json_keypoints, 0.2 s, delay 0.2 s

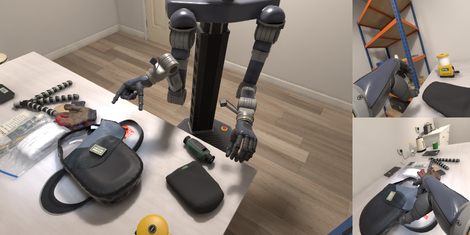R 366 -483 952, 71 -38 -59, -46 -89 2, 72, tips 15 -12 123, 16 105 124, 6 44 74, -10 40 66, -21 39 60. L 634 -130 903, 58 -53 -62, -72 3 -69, 45, tips 15 -17 124, 21 -77 126, 4 -77 125, -13 -77 122, -28 -80 109. Camera 1083 -408 1547, -71 13 -69, 16 99 1
{"right": {"points": [280.0, -437.0, 1022.3, 386.6, -441.7, 950.7, 344.7, -523.4, 952.7], "thumb": [14.7, -12.1, 122.7], "index": [15.6, 105.5, 123.8], "middle": [6.2, 44.0, 73.9], "ring": [-9.8, 40.4, 65.8], "little": [-21.5, 39.1, 59.6]}, "left": {"points": [564.1, -66.7, 977.2, 610.1, -129.5, 880.2, 656.9, -131.3, 925.4], "thumb": [15.0, -16.7, 124.4], "index": [21.1, -77.1, 125.7], "middle": [3.7, -76.7, 125.3], "ring": [-12.9, -77.3, 121.6], "little": [-27.8, -79.6, 109.3]}}

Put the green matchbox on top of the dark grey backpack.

{"done": true}
